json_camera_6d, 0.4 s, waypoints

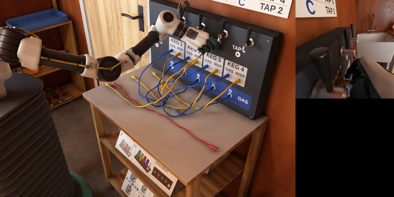R 268 -211 1127, 67 39 63, 55 31 -78, 9, tips 17 30 107, 18 64 107, 7 44 70, -10 41 61, -22 40 55. Base. Camera 754, -4 -81 -58
{"arm": {"position": [0.268, -0.211, 1.127], "rotation": [0.502, -0.865, 0.008, 0.549, 0.311, -0.776], "gripper": 0.009, "thumb": [0.017, 0.030, 0.107], "index": [0.018, 0.064, 0.107], "middle": [0.007, 0.044, 0.070], "ring": [-0.010, 0.041, 0.061], "little": [-0.022, 0.040, 0.055]}, "base": [0.000, 0.000, 0.000]}

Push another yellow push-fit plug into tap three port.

{"arm": {"position": [0.214, -0.204, 1.109], "rotation": [0.488, -0.872, 0.032, 0.587, 0.301, -0.752], "gripper": 0.015, "thumb": [0.017, 0.026, 0.107], "index": [0.017, 0.068, 0.107], "middle": [0.007, 0.044, 0.074], "ring": [-0.010, 0.041, 0.065], "little": [-0.021, 0.039, 0.059]}, "base": [0.000, 0.000, 0.000]}
